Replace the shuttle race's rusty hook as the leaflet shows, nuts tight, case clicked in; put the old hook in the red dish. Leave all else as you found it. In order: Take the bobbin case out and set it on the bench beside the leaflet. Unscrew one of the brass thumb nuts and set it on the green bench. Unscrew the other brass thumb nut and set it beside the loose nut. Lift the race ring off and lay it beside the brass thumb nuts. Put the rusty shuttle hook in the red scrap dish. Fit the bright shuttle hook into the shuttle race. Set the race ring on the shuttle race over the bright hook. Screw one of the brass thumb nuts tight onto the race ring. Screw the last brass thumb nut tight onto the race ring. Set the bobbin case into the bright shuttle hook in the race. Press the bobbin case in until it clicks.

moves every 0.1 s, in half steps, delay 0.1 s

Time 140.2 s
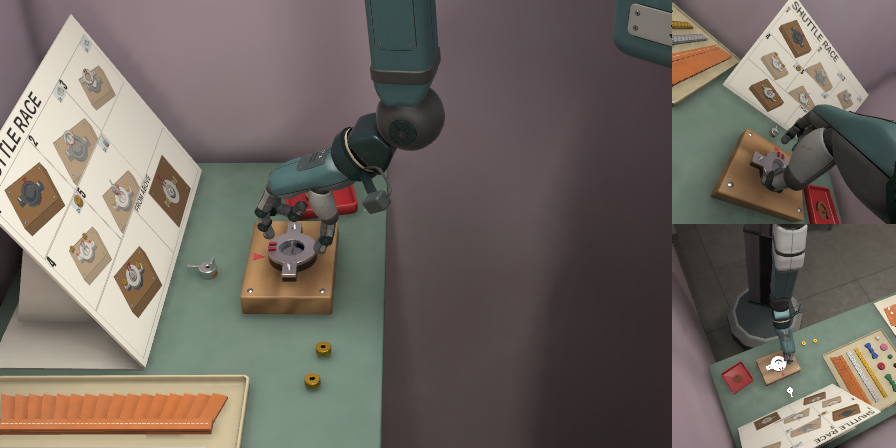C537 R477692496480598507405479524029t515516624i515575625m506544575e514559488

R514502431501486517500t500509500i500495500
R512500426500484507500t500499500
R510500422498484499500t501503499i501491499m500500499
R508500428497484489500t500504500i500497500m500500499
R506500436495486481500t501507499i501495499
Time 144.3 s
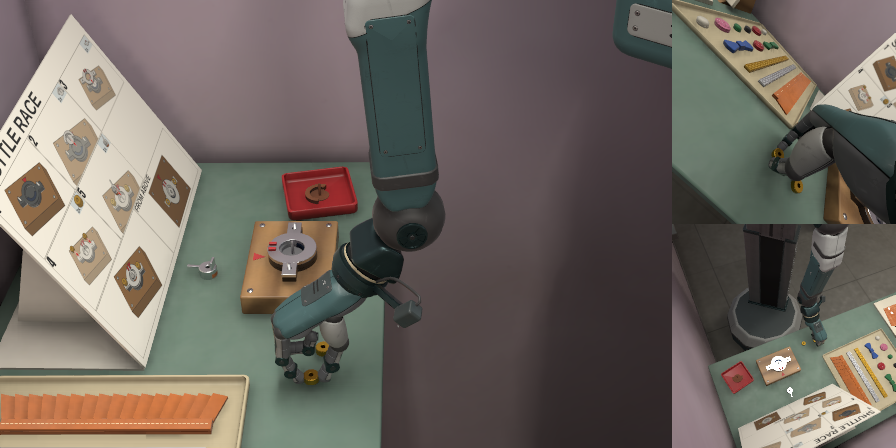C537 R483709457500600500400500495005t515533624i515562625m507544569e512567462

Rt501510497m500500497
hold
hold
R502492501m500500497
R502480501
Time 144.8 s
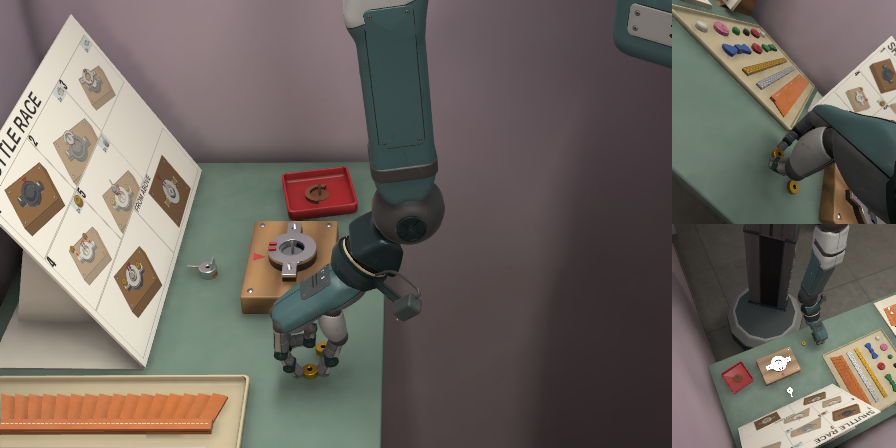C537 R483707457500600500400500495005t515533624i515562625m507544566e512566462

R500462500
R500446500i502490497m500501498
R501442503
R498446511500502500500
R493464526500506500500
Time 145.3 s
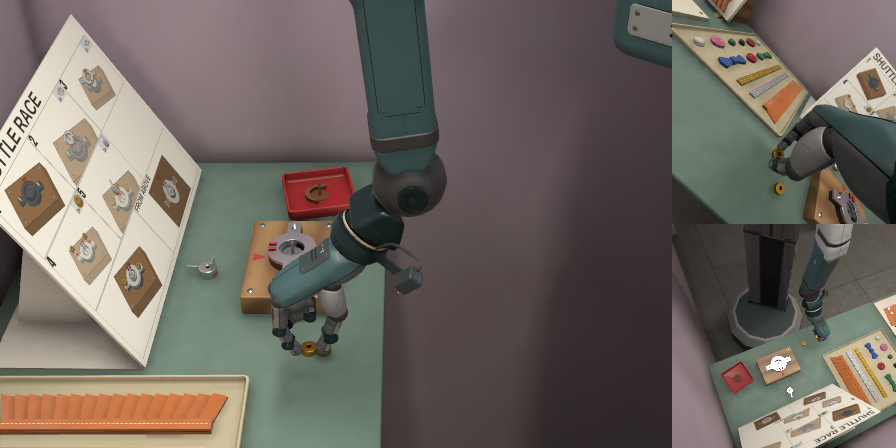C537 R483696457500600500400500495006t515533624i516562625m507545563e512554463

R491482546500512500500
R486494569500518500500
R482498587500520500500
R480500602500524500500
R481500608500524500500
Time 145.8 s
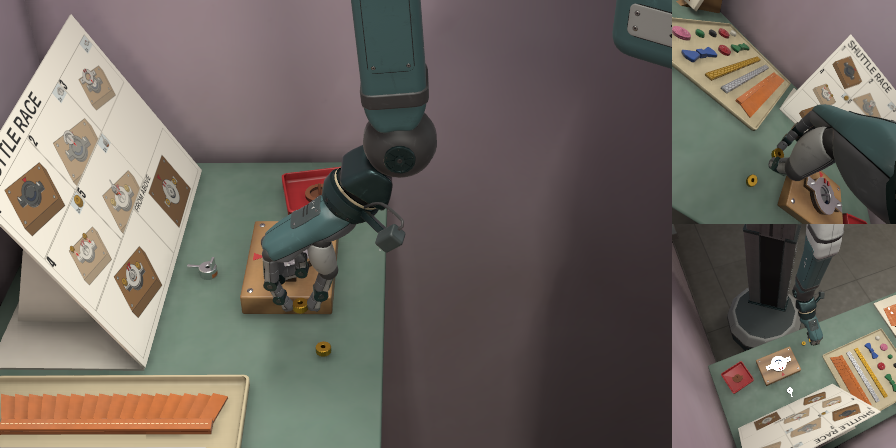C537 R479692473500600500400500509006t515533624i516562625m507545562e512551476

R483500602500522500500
R486500589500518500500
R489508568500514500500
R492516549500510500500
R498524527
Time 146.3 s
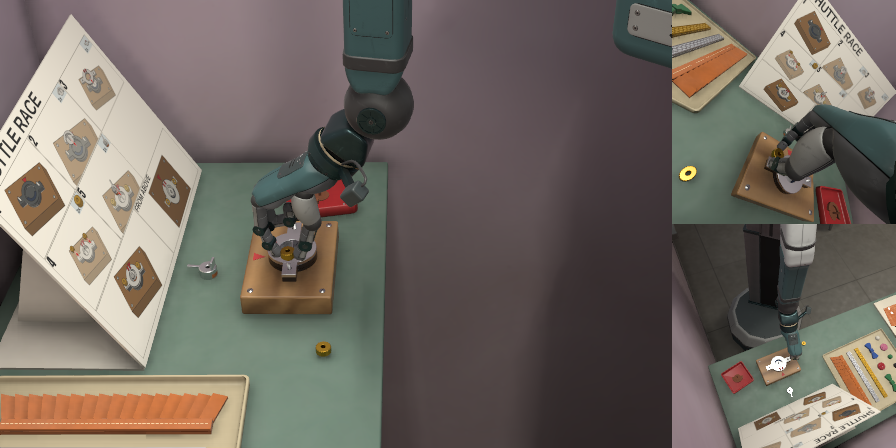C537 R475693495500600500403500526006t515533624i516562625m507545562e515554489

R500526512
R501522503
R501514503
R499510502
R500508500t501507498i500492497
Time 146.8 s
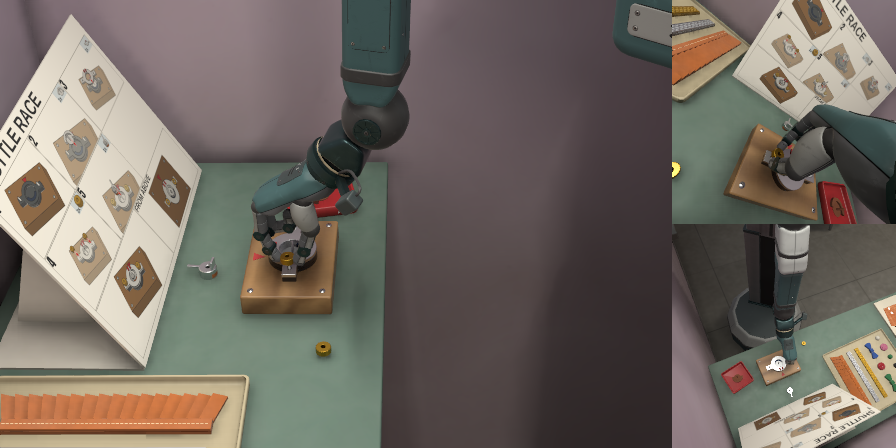C537 R475698497500600500404500528006t515533624i516562625m507545562e515559490

R500504500t500503499i500498499
Rt500499500i500502500
Rt500499500i500503501
hold
Ri500501500
Ri500499500
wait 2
R505500519500504500500
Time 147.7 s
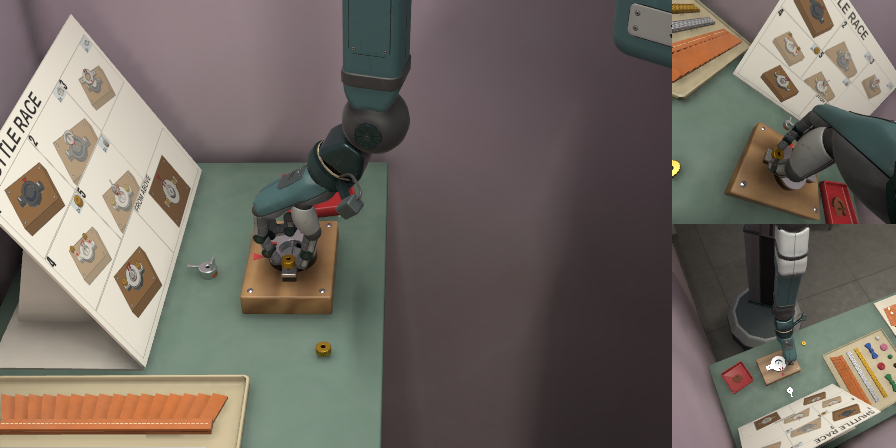C537 R475699497500600500404500528009t515531624i516564626m507545562e515559490

R506500536500508500500
R493500538500508500500m500500501
R476500516500502500500t500499500m500500502
R469500467500490500500i500501500m500499507
R476500424500482500500m500499505
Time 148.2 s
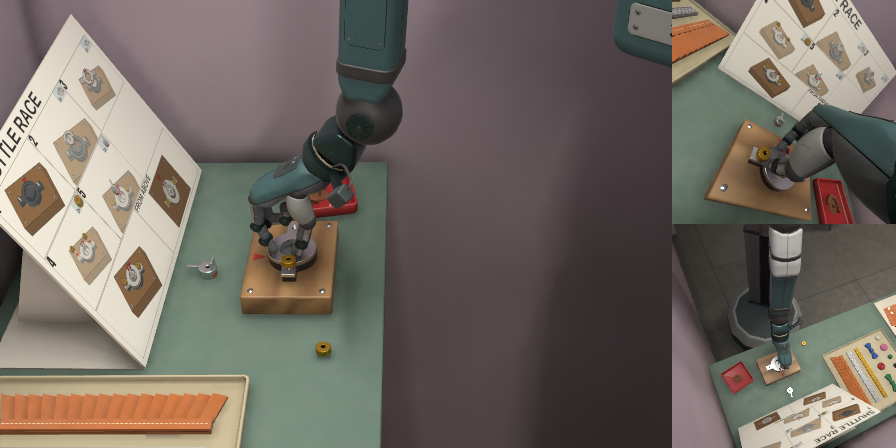C537 R471699501500600500404500529010t511530624i516564626m507545565e515560491

R511500427500486500500m500499507
R544498459t518506501m499499505
R551500524500510500500t509506500
R533500576500520500500t502502500
R492502575t499500500m500501502
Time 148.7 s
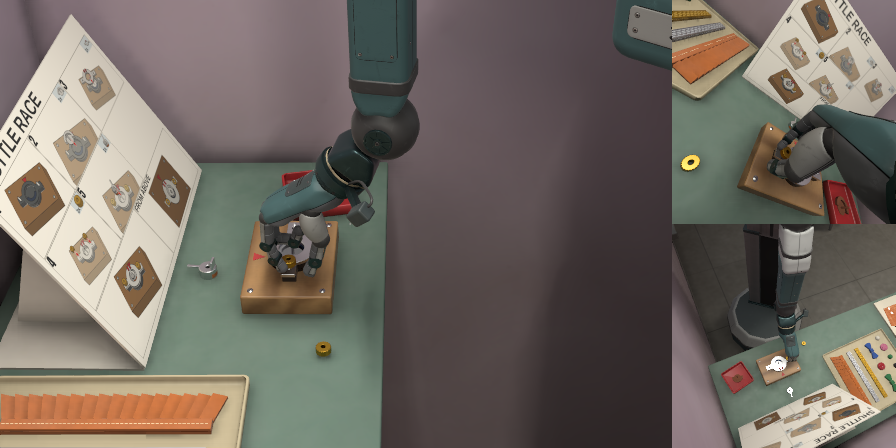C537 R478699498500600500404499529012t517530624i516571627m506543572e515559491

R463502538i499492498
R448498473500492500500i499498499
R464500424500482500500m500500501
R510500429500486500500
R543498463t517509501
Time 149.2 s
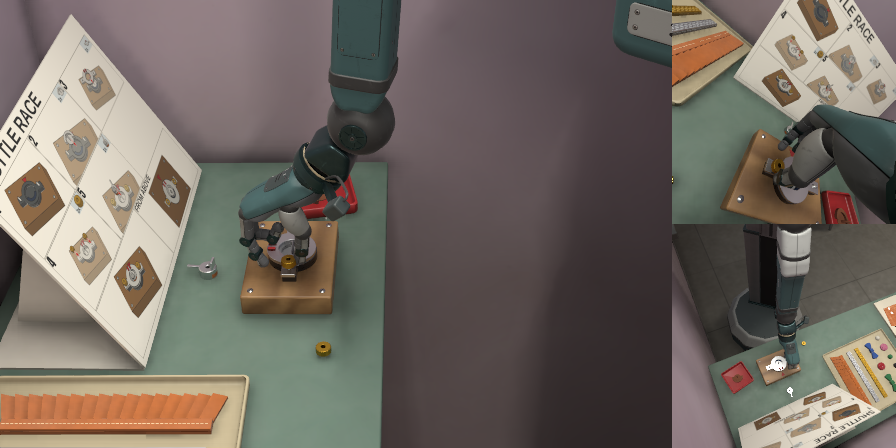C537 R472699493500600500403500523015t510525625i515564625m506544574e514560486

R552502527500510500500
R534500575500518500500t501502500
R493500573500516500500t499500500
R462502540500506500500i500492499
R448500473500490500500i500498500
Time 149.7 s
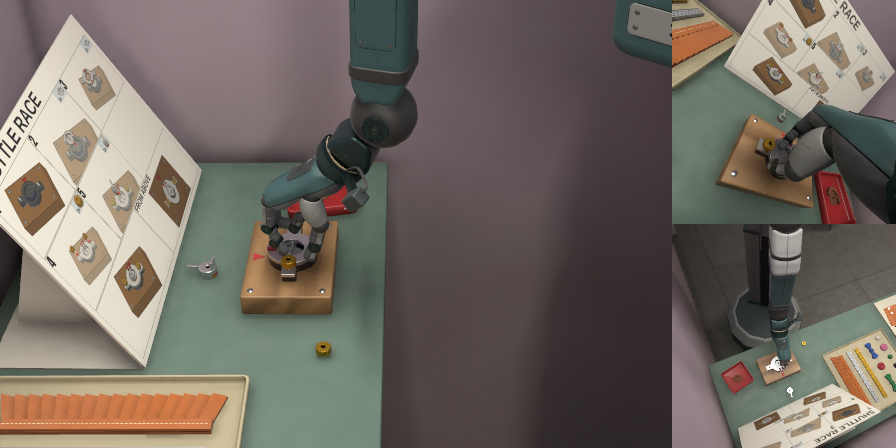C537 R474699503500600500405500532010t516530625i515565625m506544574e516560493

R466500425501482498500
R508500428500486500500
R542498462t517508500
R552500527500510500500t506506499
R536500576500518500500t501502500
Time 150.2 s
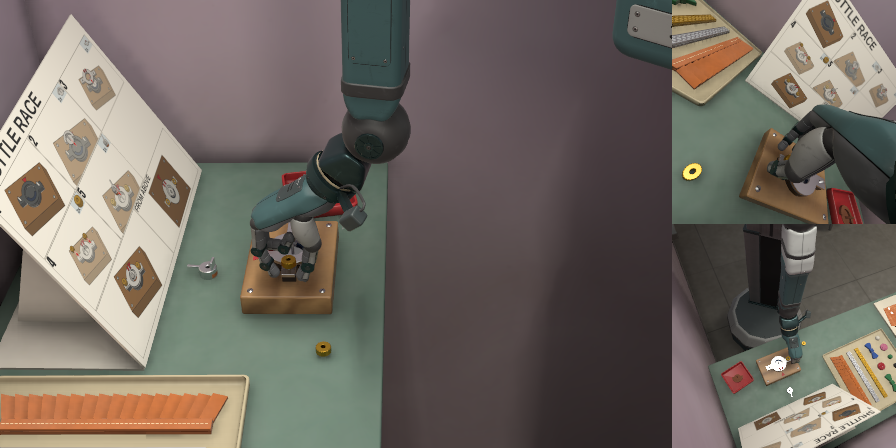C537 R477699493500600500403500525010t516529624i516565626m506544574e514559488

R493500573500516500500t499500500
R461502537500506500500i500493499
R448500473500492500500
R466500425501482498500
R508500428500484500500
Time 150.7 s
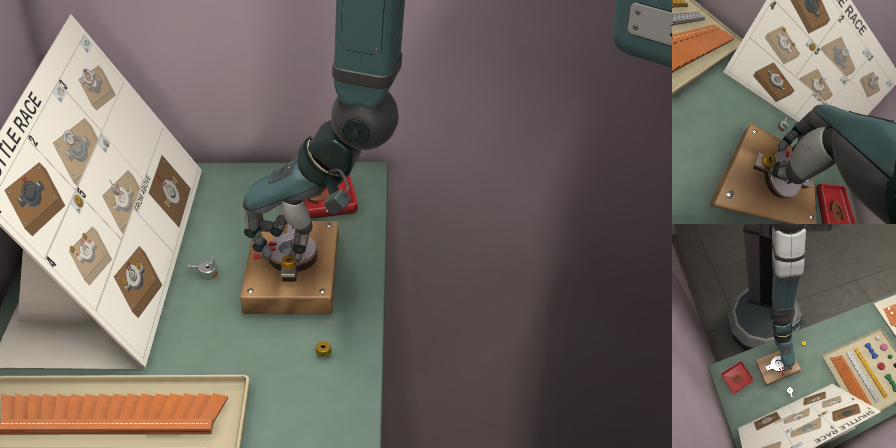C537 R471700496501600500403501526018t502521624i515564626m506544574e515560488

R541498464501496503500t516509501
R552500527500510500500t506505500
R534500575500518500500t501502500
R493500573500514500500t499500500i499500500
R463502538i499493499
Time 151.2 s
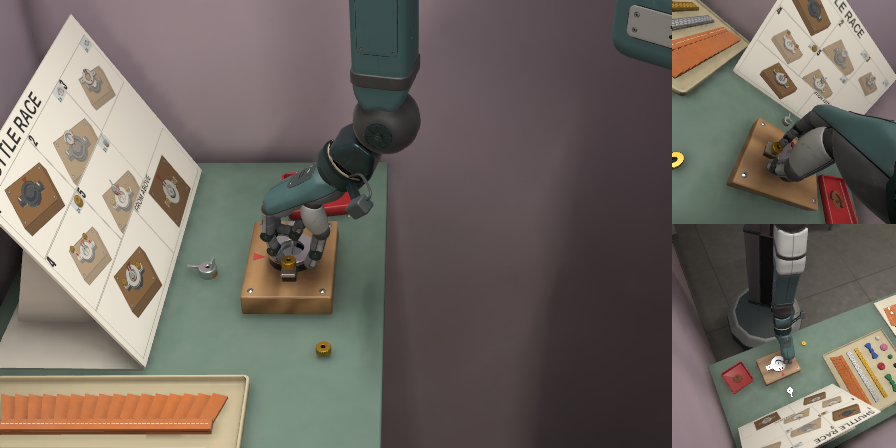C537 R477700501500600500405500531010t516530625i515566626m506544574e516559493

R449500476500492500500
R466500425501482498500i500499500
R508500428500486500500
R542498462t516509500
R552500527500510500500t506505499
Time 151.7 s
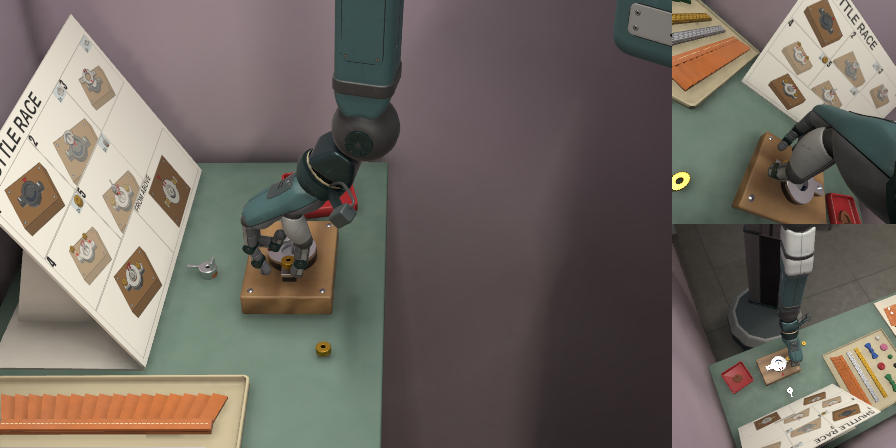C537 R475700491500600500403500523011t515528625i515564626m506544574e514559486

R534500575500518500500t501502500
R493502573500516500500t499500500i499500499
R463502538498506499500i499493498
R449500476500490500500t499500500i500498499
R466500425501482498500i500499500
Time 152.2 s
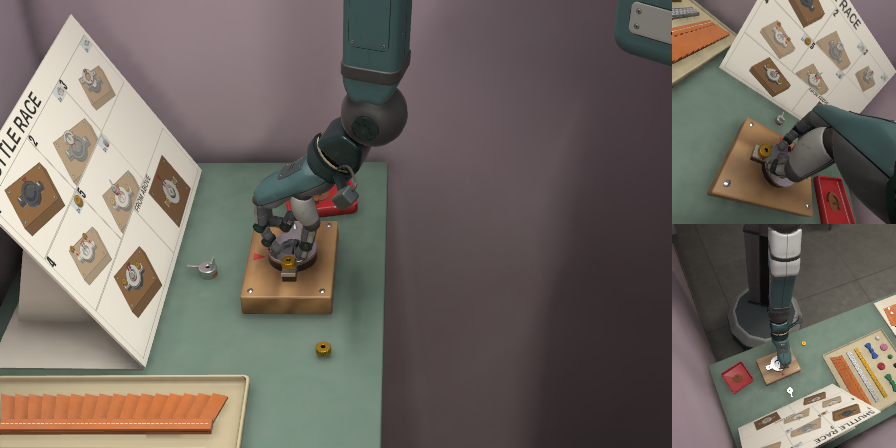C537 R472700500500600500404500529011t511528624i515564625m506544574e515560491

R508500428500484500500i500501500
R542498462499496502500t516509500i500501500
R552500527500510500500t506505499
R537500574500518500500t501501499
R506500567500514500500t499500500
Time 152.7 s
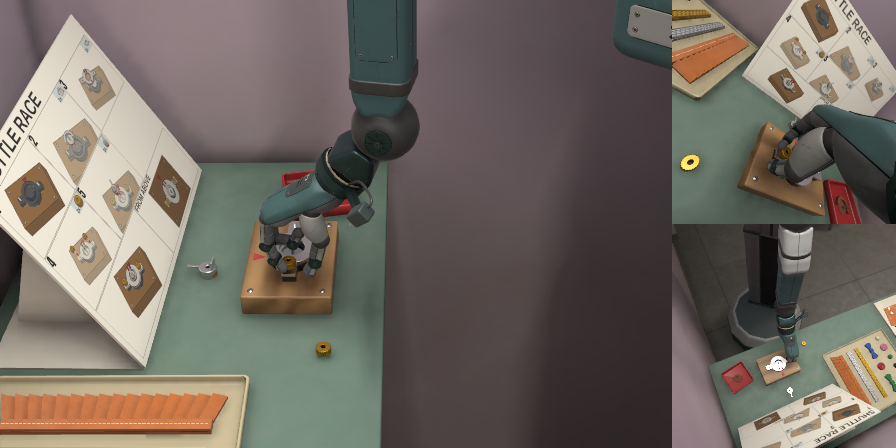C537 R478699498500600500404500529013t516530624i516572626m506544574e515559491

R488502535i499492499
R482500510
Ri500499500
R499500502
hold
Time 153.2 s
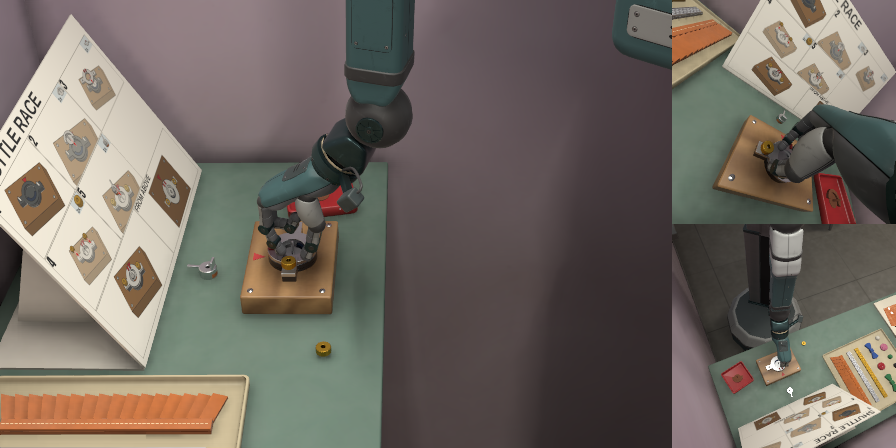C537 R476700502500600500405500531010t515529624i515564625m506544574e516560493

hold
hold
R484500507
R471500506
R467500466500490500500
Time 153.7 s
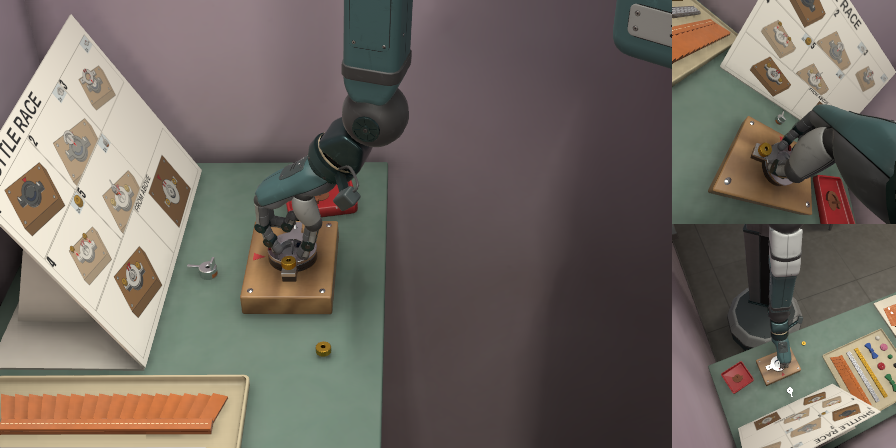C537 R473700503500600500405500531010t515529624i515564625m506544574e516560493

R477500423500482500500
R512500426500486500500
R544498459t518505501
R549500523500510500500t509506500
R535500577500518500500t502502500
